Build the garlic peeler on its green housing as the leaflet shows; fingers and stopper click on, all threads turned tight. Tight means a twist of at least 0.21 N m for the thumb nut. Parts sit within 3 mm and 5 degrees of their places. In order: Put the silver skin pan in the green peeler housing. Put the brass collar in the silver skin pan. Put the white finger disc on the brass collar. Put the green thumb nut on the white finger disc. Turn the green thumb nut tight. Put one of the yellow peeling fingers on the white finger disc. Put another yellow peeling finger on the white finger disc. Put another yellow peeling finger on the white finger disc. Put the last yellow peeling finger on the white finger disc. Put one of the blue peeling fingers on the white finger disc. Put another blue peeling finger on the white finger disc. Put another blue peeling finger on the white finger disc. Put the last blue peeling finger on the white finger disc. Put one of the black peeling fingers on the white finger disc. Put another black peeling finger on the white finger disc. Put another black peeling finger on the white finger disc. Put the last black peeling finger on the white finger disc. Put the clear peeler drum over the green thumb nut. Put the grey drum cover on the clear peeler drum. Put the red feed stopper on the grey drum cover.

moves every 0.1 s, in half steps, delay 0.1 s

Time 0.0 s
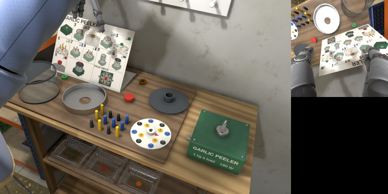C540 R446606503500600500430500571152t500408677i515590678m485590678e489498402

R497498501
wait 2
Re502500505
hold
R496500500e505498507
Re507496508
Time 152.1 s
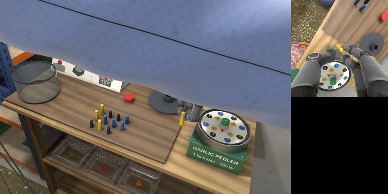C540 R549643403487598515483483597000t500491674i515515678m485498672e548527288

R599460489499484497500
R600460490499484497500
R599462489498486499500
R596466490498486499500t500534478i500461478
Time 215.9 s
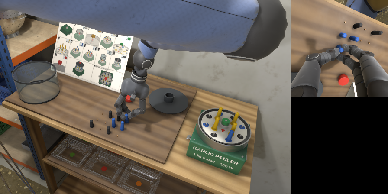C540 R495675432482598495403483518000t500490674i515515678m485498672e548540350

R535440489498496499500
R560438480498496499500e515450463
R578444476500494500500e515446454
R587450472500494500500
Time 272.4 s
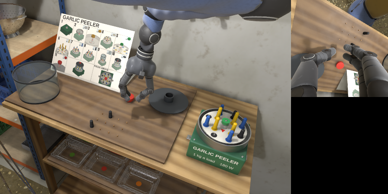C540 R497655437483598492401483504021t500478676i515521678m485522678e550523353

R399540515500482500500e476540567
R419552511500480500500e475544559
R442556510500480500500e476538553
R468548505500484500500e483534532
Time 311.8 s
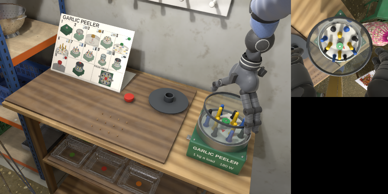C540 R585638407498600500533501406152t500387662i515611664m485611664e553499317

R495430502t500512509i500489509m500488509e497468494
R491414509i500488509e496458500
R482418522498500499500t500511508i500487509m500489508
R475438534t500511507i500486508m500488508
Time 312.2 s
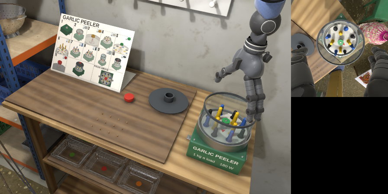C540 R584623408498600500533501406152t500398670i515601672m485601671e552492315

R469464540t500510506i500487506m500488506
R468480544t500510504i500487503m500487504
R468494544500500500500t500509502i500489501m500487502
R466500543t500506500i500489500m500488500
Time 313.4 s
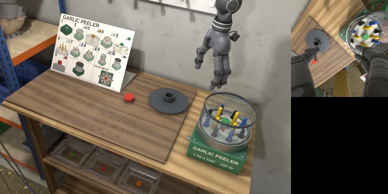C540 R566623435499600500533500406106t500430677i515558678m485559678e551490337

R469518540t500510500i500488500m500488500
R470520539t500510500i500488500m500488500
R469522538t500510500i500490500m500489500
R469522538501500498500t500510500i500495500m500495500
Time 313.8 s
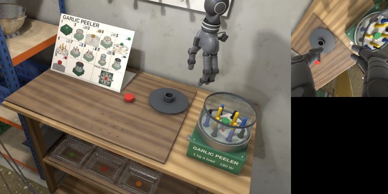C540 R560628444499600500533500406080t500442677i515544678m485545678e551494346

R470524539t500509500i500496500m500496500
R471526537t500511500i500498500
R471526537t500502500i500499500m500499500e491520543
R471528537t500506499i500494499m500493499
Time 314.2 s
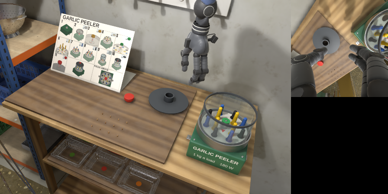C540 R554634453499600500533500406064t500453677i515540678m485540678e549498355

R472530535i500499500m500499500
R473532533t500505500
R474534532t500505500i500498500m500498500
R475534530t500502500i500502500m500501500
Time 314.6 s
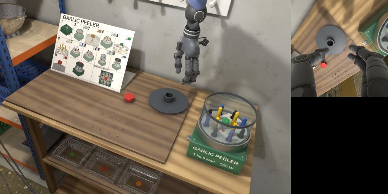C540 R549641460499600500533500406058t500458677i515538678m485538678e547502364

R478536529t500501500m500501500
R479540527i500502500
R476550528501500498500
R478560529
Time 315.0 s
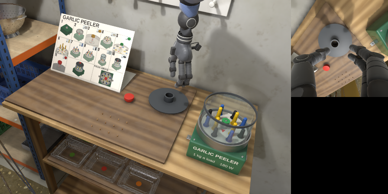C540 R545651467499600500533500406056t500459677i515539678m485538678e545509372

R481572524
R484576517
R489560508e485542524
R495538502
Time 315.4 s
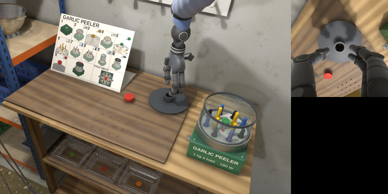C540 R541667471499600499533500406057t500459677i515539678m485538678e541520380

R498514499
R496504498
hold
hold
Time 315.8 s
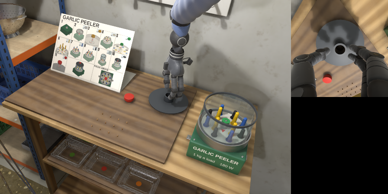C540 R541670471500600500533500406057t500459677i515539678m485538678e540523381

hold
hold
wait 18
R495514497
R494530494
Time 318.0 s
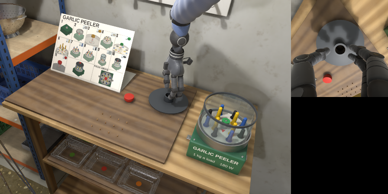C540 R541670472500600500533500406057t500459677i515539678m485538678e540522381

R496536495
R497528501
R496516500
hold
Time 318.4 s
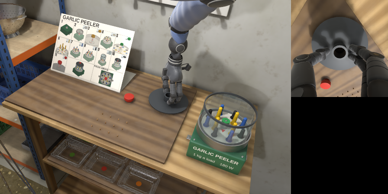C540 R541678471499600500533500406057t500459677i515539678m485538678e539527382

hold
Rt500504500i500496500m500496500
Rt500505500i500495500m500495500
Rt500505500i500495500m500495500
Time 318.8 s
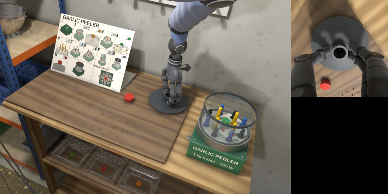C540 R541678471500600500533500406053t500461677i515537678m485537678e539528382

Rt500505500i500495500m500495500
Rt500505500i500495500m500495500
Rt500505500i500495500m500495500
Rt500501500i500495500m500495500
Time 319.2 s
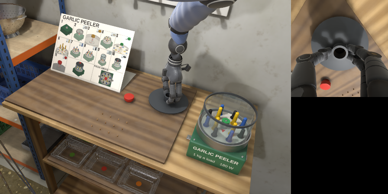C540 R541678471500600500533500406042t500467677i515531678m485531678e539528382

Ri500499500m500495500
Rt500507498i500496499m500496499
R497498501t500514496i500491497m500492497
Rt500520494i500487496m500488496
Rm500487496
Ri500487496
hold
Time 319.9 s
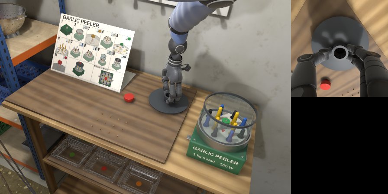C540 R541678471500600500533500406037t500469676i515529678m485529678e539528382

hold
R498480499
R498460499
R500434496
R501416489
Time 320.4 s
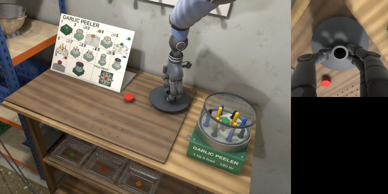C540 R541673471500600500533500406037t500469676i515529678m485529678e540525381

R509402480
R514400469
R519402460e520438454
R523408453e518438449
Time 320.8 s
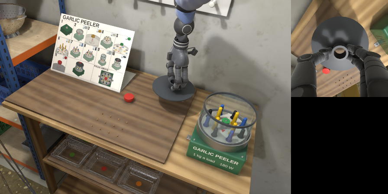C540 R544653466500600501533501406037t500469676i515529678m485529678e544513373

R528412447
R531418442
R533420438
R534426432
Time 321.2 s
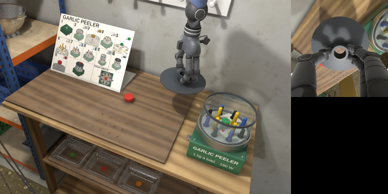C540 R550635454500600501533501406037t500469676i515529678m485529678e549500358

R536430428
R537432427
R537436427
R539440423e503468427
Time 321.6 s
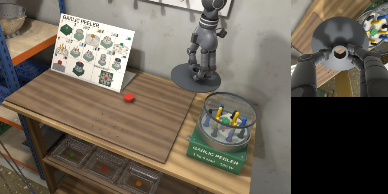C540 R558621438500600501533501406037t500469676i515529678m485529678e551491340

R540444421e501472426
R541450418498500499500e499480425
R543466414e497488424
R543482414
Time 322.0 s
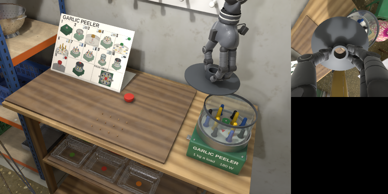C540 R568610420500600501533501406037t500469676i515529678m485529678e551484322

R540516424
R530550439
R516564466
R505560487
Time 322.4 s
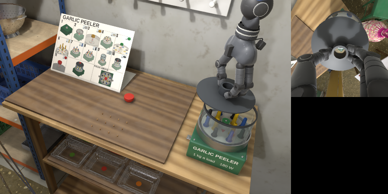C540 R576616405500600500533500406037t500469676i515529678m485529678e551487309

R499544497
R496526498
R496510498
hold
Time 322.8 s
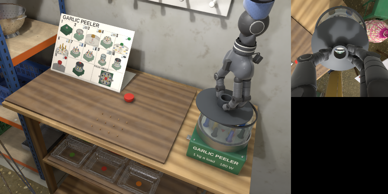C540 R577626404500600500533500406037t500469676i515529678m485529678e552492309

hold
hold
hold
hold
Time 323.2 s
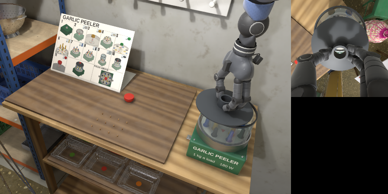C540 R577626404500600500533500406037t500469676i515529678m485529678e552493309

hold
hold
R505496503
R514498508e501498519
R521498511
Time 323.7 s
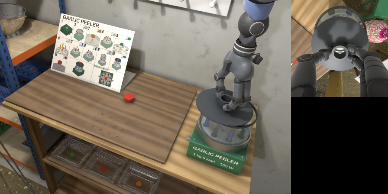C540 R578626404500600500533500406037t500469676i515529678m485529678e552493309

R526498514
R523498512
R519498508
R510502503
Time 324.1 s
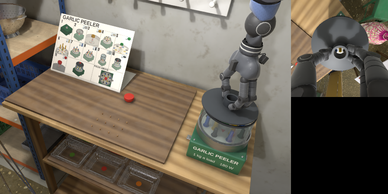C540 R583627407500600500533500406037t500469676i515529678m485529678e552492314

R502506501
R496508500
R496508500
hold
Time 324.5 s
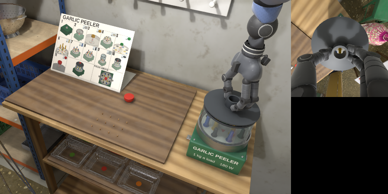C540 R585629407500600500533500406037t500469676i515529678m485529678e552493315

hold
hold
R498496499
R502496496
hold
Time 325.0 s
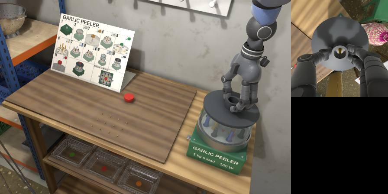C540 R585630407500600500533500406037t500469676i515529678m485529678e552494315

hold
R496494500
R495494502
hold
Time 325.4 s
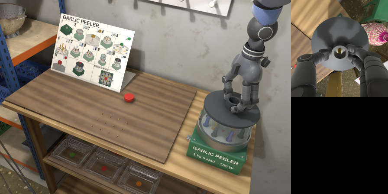C540 R585630407500600500533500406037t500469676i515529678m485529678e552494315

hold
hold
R496498500
R496500500t500513496i500490497m500490497
Rt500504499i500497499m500496499
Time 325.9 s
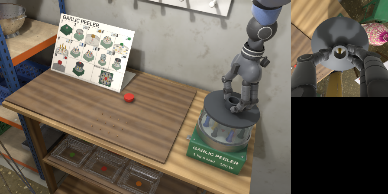C540 R585630407500600500533500406037t500469676i515529678m485529678e552494315

Rt500499500i500501500m500501500
Rt500498500i500502500m500502500
Rt500497500i500503500m500503500
Rt500496500i500504500m500504500
Rt500493500i500507500m500507500
Rt500495500
hold
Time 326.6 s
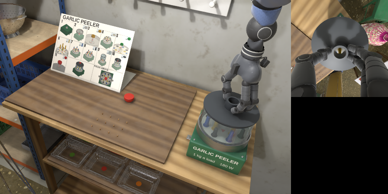C540 R585630407500600500533500406048t500463677i515534678m485534678e552494315

Ri500501500
R497494501
R497480501
R495460502t500499500i500501500m500501500
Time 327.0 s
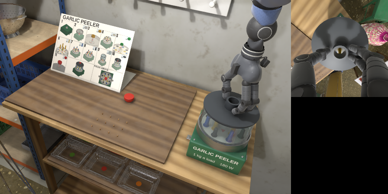C540 R585630407500600500533500406055t500461676i515538678m485538678e552494315

R478442511500504500500
R457438525500508500500
R435464542498508499500e500486530
R416502555499508502500e502500547
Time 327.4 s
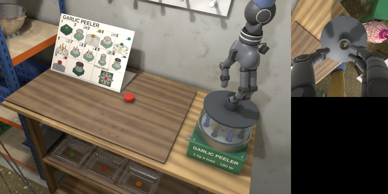C540 R580619411500600501530500405056t500460676i515539678m485538678e552490314

R409528560499506502500
R411540557500506500500
R414542556500506500500
R415544554
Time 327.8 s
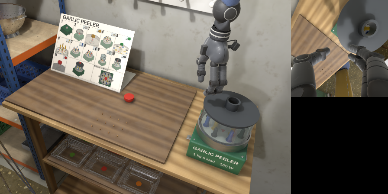C540 R561625423500600500525499403056t500460676i515539678m485538678e552491325

R414544556502504501500e498532567
R412544555502506501500e497532566
R414544556502506501500e494534567
R414544556500506500500
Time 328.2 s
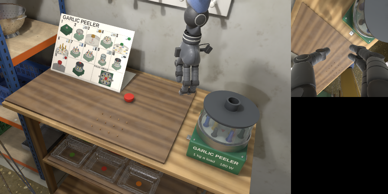C540 R543636436500600500521500402056t500460676i515539678m485538678e552497339

R415544554500506500500
R414544556502506501500
R414546556502506501500
R415544554501506498500e478540579
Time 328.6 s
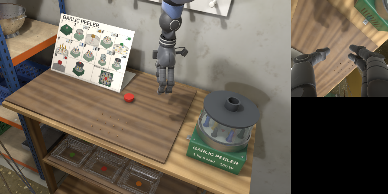C540 R525646448500600500517500401056t500460676i515539678m485538678e550506356

R414544556501506498500e476540580
R414544556502506501500e471544575
R416550553
R423550552503504499500
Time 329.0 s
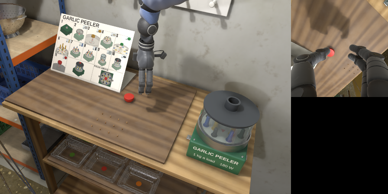C540 R507656460500600499512500401056t500460676i515539678m485539678e544515373

R434564540501506498500
R450560530500506500500
R471550516502504501500
R487536507
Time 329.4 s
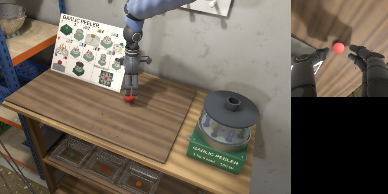C540 R494670469500600499509499400056t500460676i515539678m485539678e537526387

R497516501
R496504498
hold
hold
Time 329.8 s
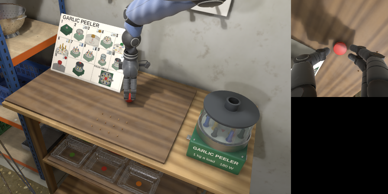C540 R494674469500600500508500400056t500460676i515539678m485539678e536530388

hold
R498510499
R499524497
R497528496
R497522501
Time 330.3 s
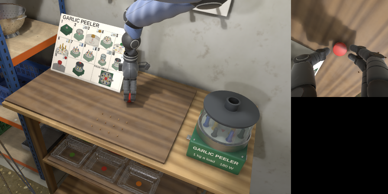C540 R494676469500600500508500400056t500460676i515539678m485539678e535532388

R496514500
hold
hold
Rt500504500i500496500m500496500
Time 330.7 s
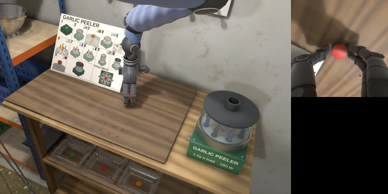C540 R494680469500600500508500400056t500460676i515539678m485539678e535534388

Rt500505500i500495500m500495500
Rm500495500
Rt500505500i500495500m500495500
Rt500505500i500495500m500495500
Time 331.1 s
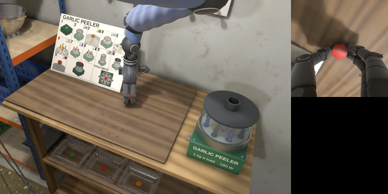C540 R494680469500600500508500400047t500464676i515534678m485534678e535534388

Rt500505500i500495500m500495500
Rt500505500i500495500m500495500
Rt500501500i500499500m500499500
Rt500511497i500492498m500492498
Rt500522492i500484495m500484495
